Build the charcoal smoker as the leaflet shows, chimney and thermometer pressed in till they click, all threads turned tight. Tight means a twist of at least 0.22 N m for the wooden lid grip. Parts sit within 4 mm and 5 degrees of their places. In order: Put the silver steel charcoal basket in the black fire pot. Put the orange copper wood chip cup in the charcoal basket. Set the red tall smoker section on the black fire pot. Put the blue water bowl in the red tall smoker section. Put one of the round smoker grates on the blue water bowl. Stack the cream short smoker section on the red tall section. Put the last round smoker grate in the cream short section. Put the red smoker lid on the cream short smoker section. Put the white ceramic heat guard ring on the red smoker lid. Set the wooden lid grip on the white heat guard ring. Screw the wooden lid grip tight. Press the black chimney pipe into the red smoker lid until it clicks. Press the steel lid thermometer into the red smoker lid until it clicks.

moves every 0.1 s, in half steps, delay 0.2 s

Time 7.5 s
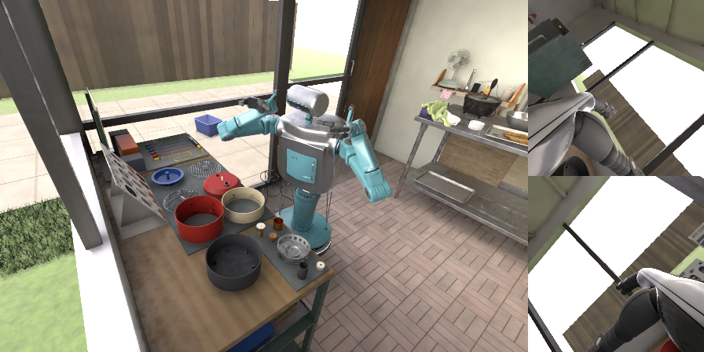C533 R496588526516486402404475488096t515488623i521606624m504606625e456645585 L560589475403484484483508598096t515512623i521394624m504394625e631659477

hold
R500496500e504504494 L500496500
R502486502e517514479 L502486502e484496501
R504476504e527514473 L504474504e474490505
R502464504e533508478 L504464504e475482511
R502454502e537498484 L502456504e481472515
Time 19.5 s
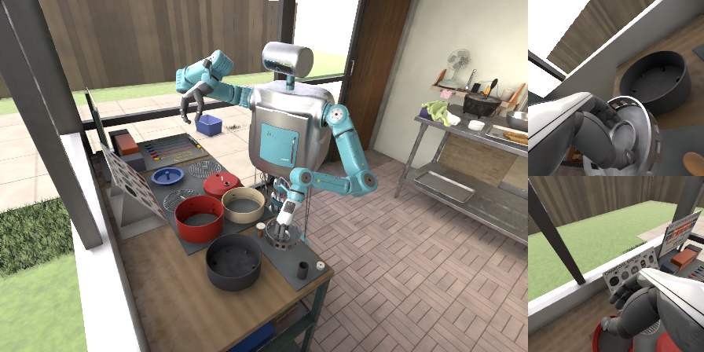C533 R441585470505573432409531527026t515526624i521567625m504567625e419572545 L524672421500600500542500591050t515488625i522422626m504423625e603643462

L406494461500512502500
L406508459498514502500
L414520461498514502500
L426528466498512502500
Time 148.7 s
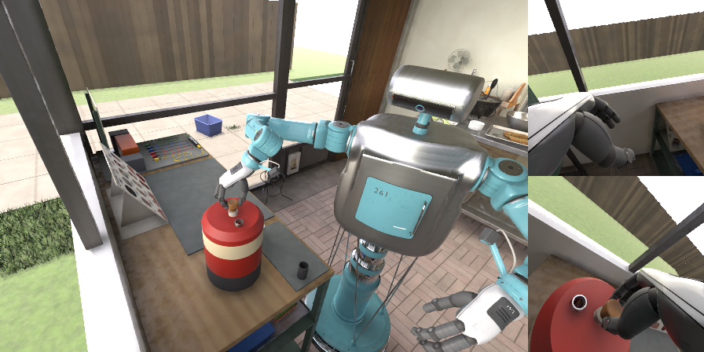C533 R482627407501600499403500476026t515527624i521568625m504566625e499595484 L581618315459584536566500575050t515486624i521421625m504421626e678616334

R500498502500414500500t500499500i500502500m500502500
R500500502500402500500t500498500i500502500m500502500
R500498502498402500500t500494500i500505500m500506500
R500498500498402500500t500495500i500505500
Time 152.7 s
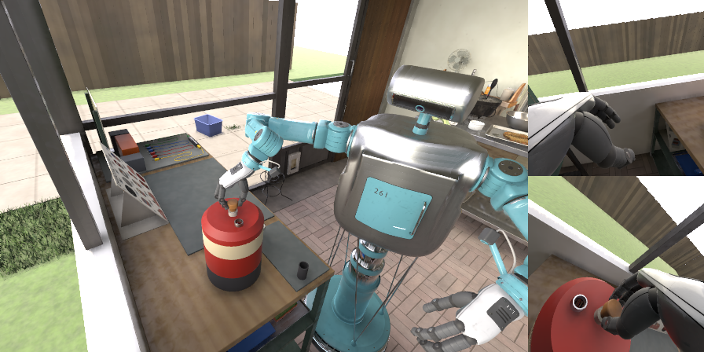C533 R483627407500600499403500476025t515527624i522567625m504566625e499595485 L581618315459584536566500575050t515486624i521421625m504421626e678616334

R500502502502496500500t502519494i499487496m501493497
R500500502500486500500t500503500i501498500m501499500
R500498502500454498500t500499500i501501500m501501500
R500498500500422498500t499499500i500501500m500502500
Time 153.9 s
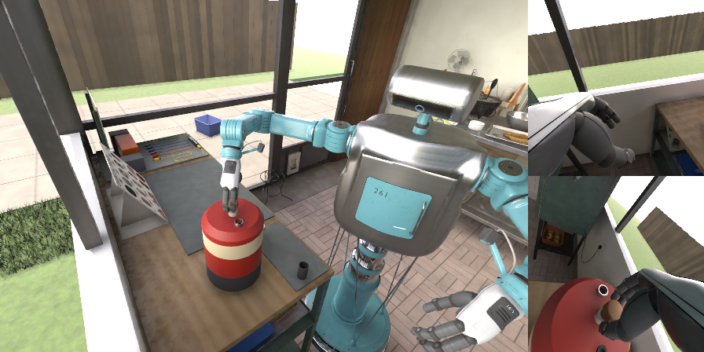C533 R482627407501600501497501400040t515520624i521575626m504574625e503594498 L581618315459584536566500575050t515486624i521421625m504421626e678616334

R500500498498400500500
R500500498498400502500
R500502500500400502500
R500500500502408502500e493492404
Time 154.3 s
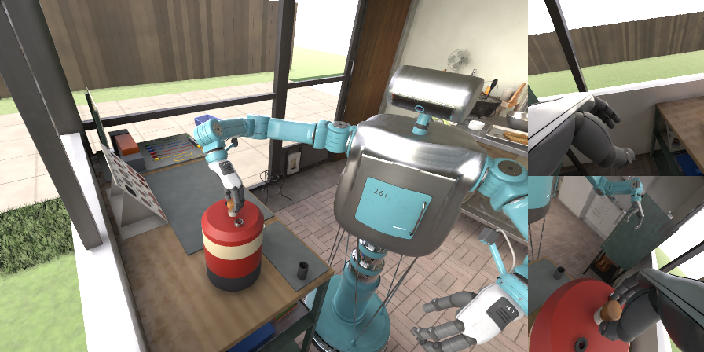C533 R482627407501600499563499423039t515520624i521574626m504574625e499595485 L581619315459584536566500575050t515486624i521421625m504421626e678616334

R500500500502442500500
R500498500502478500500
R500500502502496502500
hold
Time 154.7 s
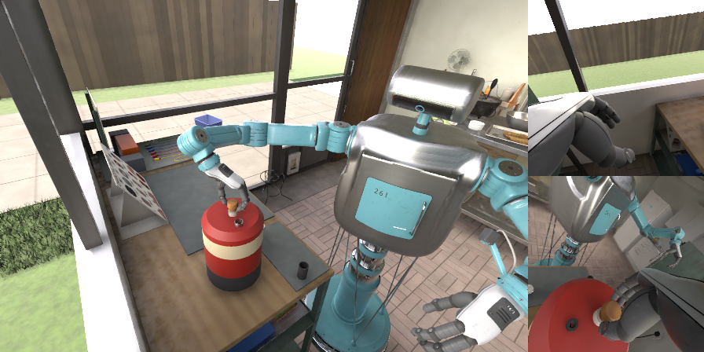C533 R482627407502600499594498465039t515520624i521574626m504574625e497595467 L581619315459584536566500575050t515486624i521421625m504421626e678616334

hold
R500500498500504500500t500506500i500494500m500494500
R498500498500508500500t500510500m500490500
R498500500500510500500t500505500i500494500m500495500
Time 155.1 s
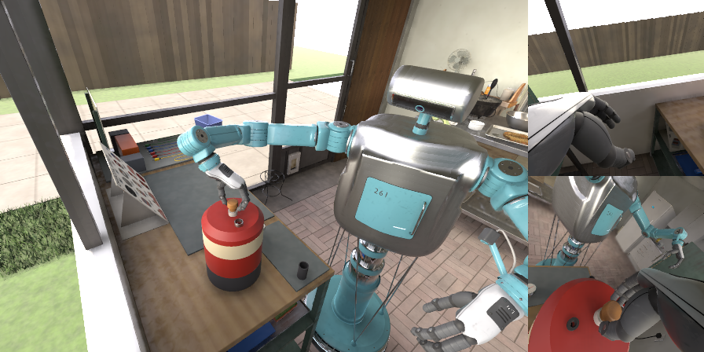C533 R482627407501600500594499465039t515520624i521573626m504574625e497595467 L581619315459584536566500575050t515486624i521421625m504421626e678616334

R500500500500510500500t499500500i500498500m500498500
R500502500500510500500t501513496i500489497m500496498
R500504500500518500500t503529490i499481493m500491496
R500506500500552500500t505538484i499474490m500488495
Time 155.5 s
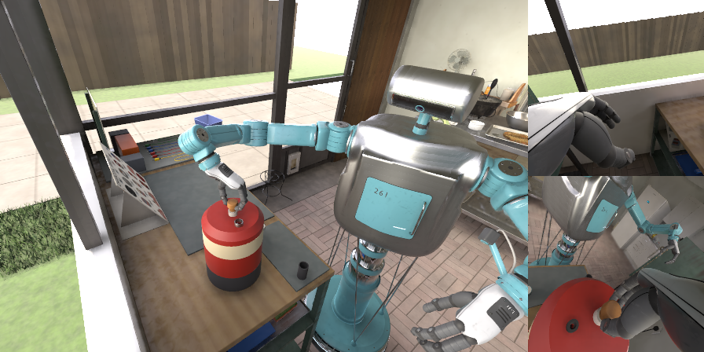C533 R482627407501600500591499459029t515524625i521568626m504567626e497595468 L581618315459584536566500575050t515486624i521421625m504421626e678616334

R500506500502588500500
R500506502502608500500t505537484i499474490m501489496
R500506502500612500500t506537484
R502506500500610500500t507535485i497476491
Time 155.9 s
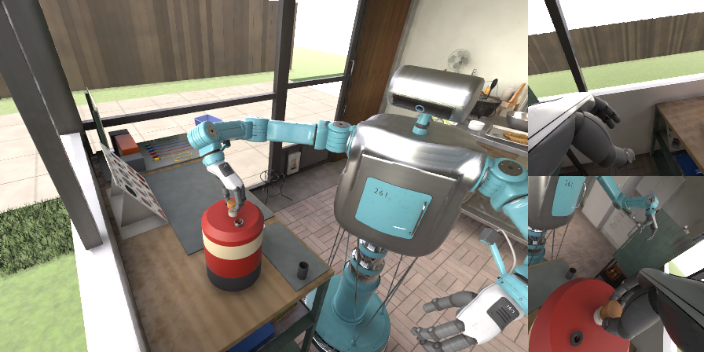C533 R482627407500600500571500430024t514527624i522567625m504565624e498596479 L581618315459584536566500575050t515486624i521421625m504421626e678616334

R502506500500608498500t507531488i496479492m500490496
R502506500500606498500t508527490i496481493m500492497
R502506500500606500500t508525492i497483495m501493498
R502506500500608500500t508524492
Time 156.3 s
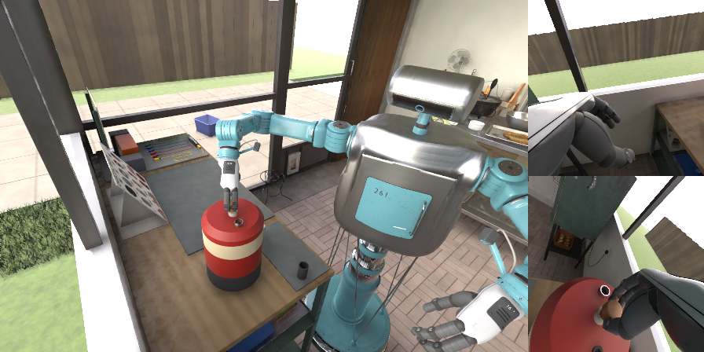C533 R482627407501600500490500400024t512527624i523567625m504566624e502595496 L581618315459584536566500575050t515486624i521421625m504421626e678616334

R502506498500610500500t507523493i498483495m501494498
R502506498502612500500t506522493i498484495e477502441
R502506498502610500500i498483495
R500504498500578500500t505524492i498482494
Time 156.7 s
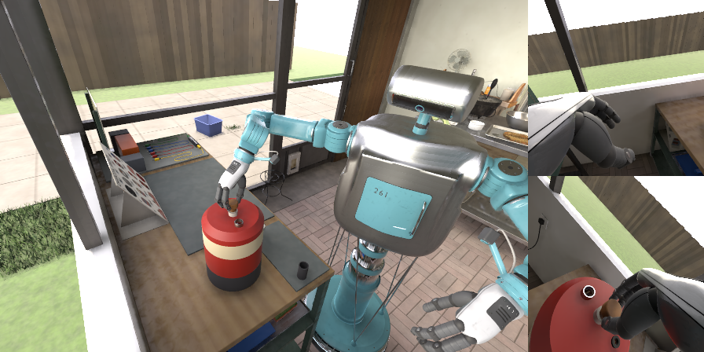C533 R482627407501600499423500436025t515527624i522568625m504565625e502595496 L581618315459584536566500575050t515486624i521421625m504421626e678616334

R500504498500534500500t505527491i499480494m500493498
R500504498502508500500t505529490i499479493m500492498
hold
Rt504528490
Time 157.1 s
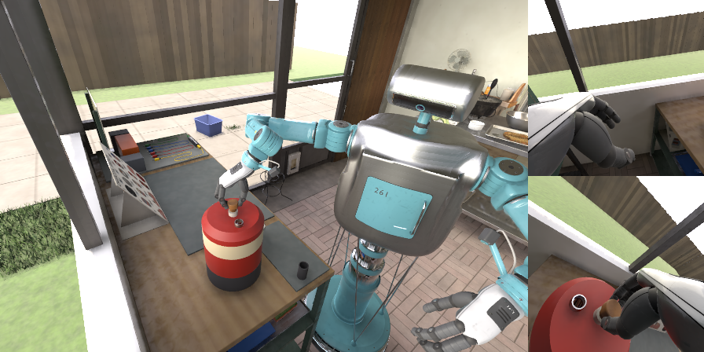C533 R482627407501600499403500476025t516527624i521568625m504565625e499595485 L581619315459584536566500575050t515486624i521421625m504421626e678616334

R500504500502498500500t502517495i499487496m501496498
R500502500502494500500t500503500i500498500m500499500
R500502500500478498500t500499500i500501500m500501500
R500500500500444498500t500499500i500501500m500502500
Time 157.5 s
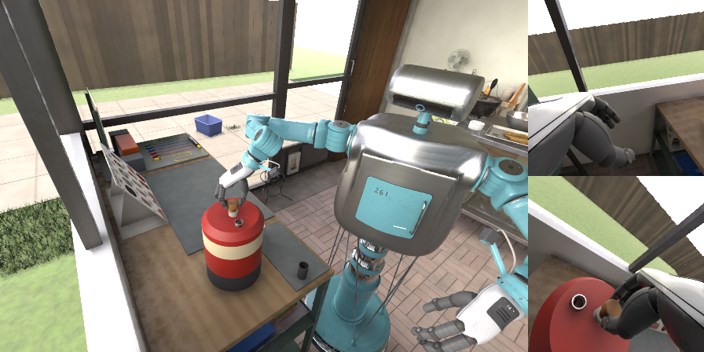C533 R482627407500600499403500475025t516526624i521568625m503565625e499595484 L581618315459584536566500575050t515486624i521421625m504421626e678616334

R500500500500414500500t500499500i500502500m500502500
R500500500500402500500t500498500i500502500m500502500
R500500502498402500500t499494500i500505500m500506500
R498500500498402500500t499495500m501507500
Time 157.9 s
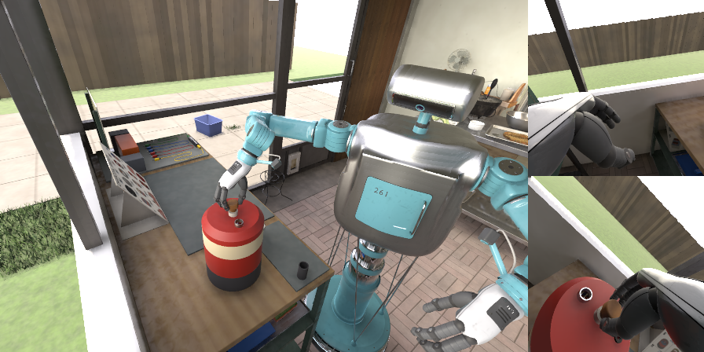C533 R483627407501600500423501436030t516524624i521571626m503568625e501595493 L581618315459584536566500575050t515486624i521421625m504421626e678616334

R498500500498400500500t499497500i500502500m501505500
R498500500498400500500m501501500
R498500500498402500500i500499500
R498498500498402500500
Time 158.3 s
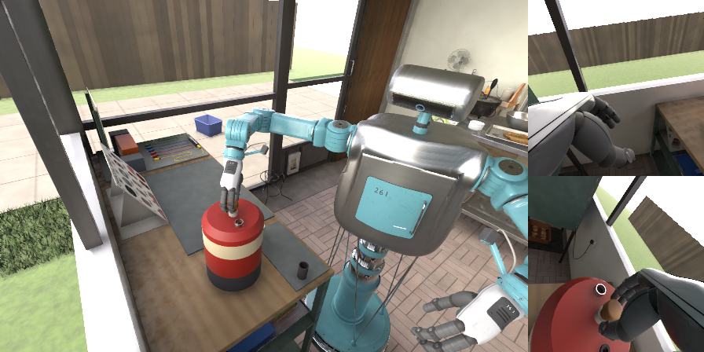C533 R483627407501600500485501401040t515519624i521575626m504575625e503594498 L581618315459584536566500575050t515486624i521421625m504421626e678616334

R500500500500400500500e478502431
R500500500500400502500t500501500
R498498500500402502500
R500500500500402500500
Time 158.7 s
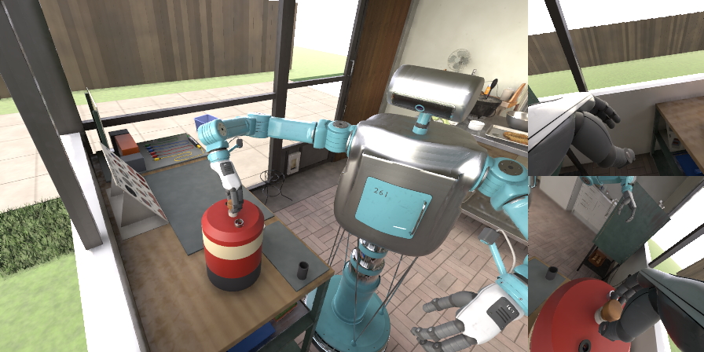C533 R482627407501600500553499415040t515519624i521574626m504574625e500595488 L581619315459584536566500575050t515486624i521421625m504421626e678616334

R500500500500416500500
R500502498502452502500
R500502500502484502500
hold
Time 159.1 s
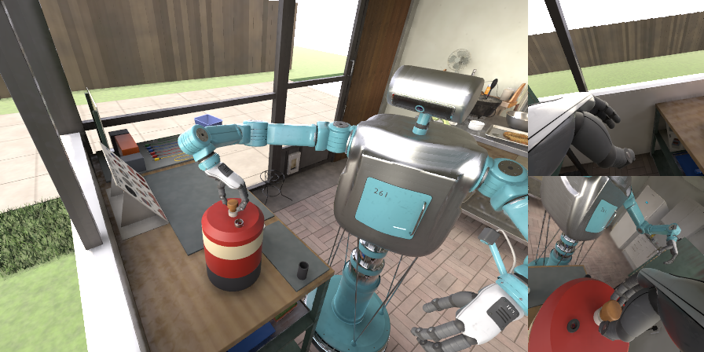C533 R482627407502600499593498463039t515520624i521574626m504574625e497595469 L581619315459584536566500575050t515486624i521421625m504421626e678616334

hold
hold
hold
R500500500500504500500t500505500i500494500m500496500
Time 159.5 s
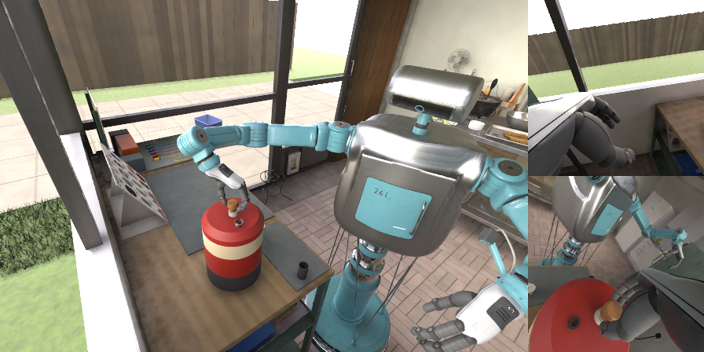C533 R482627407501600499594499466039t515520624i521574626m504574625e497595466 L581618315459584536566500575050t515486624i521421625m504421626e678616334

R500498500500508500500m500490500
R500498500500510500500t500505500i500493500m500495500
R500500502500510500500t500504500i500498500m500495500
R500502502500510500500t500501499i500497499m500499499
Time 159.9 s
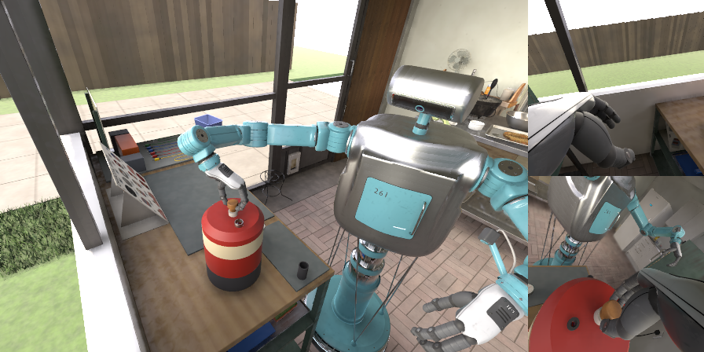C533 R482627407501600499593499462030t515524624i521570626m504568626e497595467 L581618315459584536566500575050t515486624i521421625m504421626e678616334

R500504502500518500500t501515496i500488497m500494498
R500506500502552500500t503529490i499479493m500489496
R498504500502588500500t505538484i499474490m500486495
R498504502500608500500
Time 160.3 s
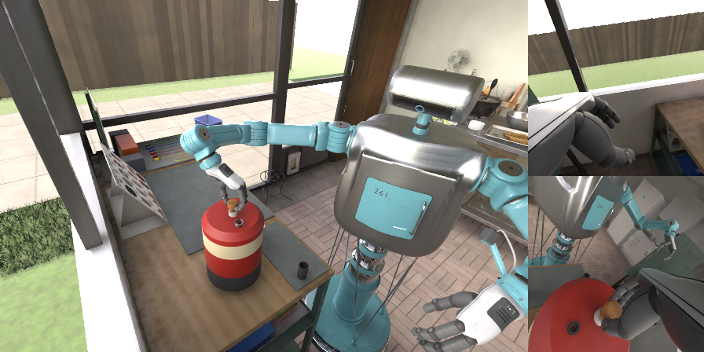C533 R482627407501600500587499451026t514526624i521567626m504567625e497596470 L581619315459584536566500575050t515486624i521421625m504421626e678616334

R500504502500612500500t505537484i498474490m501487495
R500504502500610500500t506536485
R500504502500608500500t505532488i497477492m501488496
R500506502500608498500t505528490i498479493m501490497
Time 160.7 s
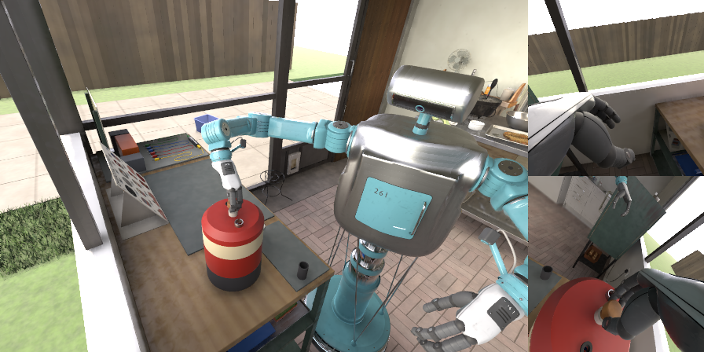C533 R482627407500600501529500404024t514527624i522567625m503566625e500596489 L581618315459584536566500575050t515486624i521421625m504421626e678616334

R500506500500608498500t504524492i499482494m501491497
R500506500500608500500t504520494i499484495m501493497
R500506500502610500500t503518495i499485496m501493498
R500506500502612500500m501494498e477500443
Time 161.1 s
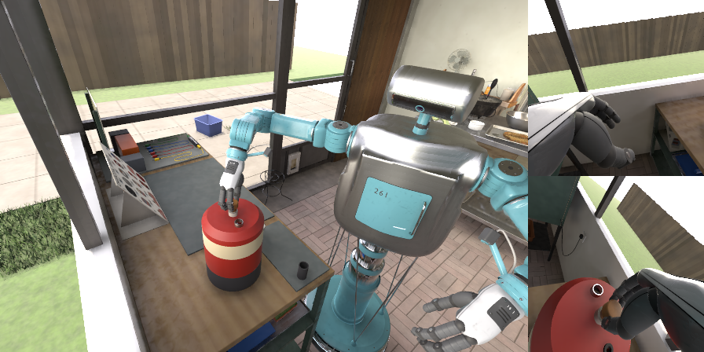C533 R483627407501600500462501407025t515527624i521567626m503566625e504594499 L581618315459584536566500575050t515486624i521421625m504421626e678616334

R500504500502610500500t502521494i499484495m501493498
R500504500500576502500t503524492i499482494m501492497
R500504500500534502500t503527491i499480493m501491497
Rt504528490i499480493
